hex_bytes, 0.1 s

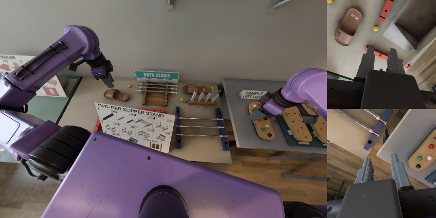R 414 450 200, 0 100 -1, 76 0 65, 34. L -266 426 364, 0 100 0, 22 0 -98, 26. Base. Head 17 63. Camera 749, 0 89 45, 100 0 0

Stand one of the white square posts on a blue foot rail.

91184A83C8007FF73CA3F800800800800800800B9B800800800800800
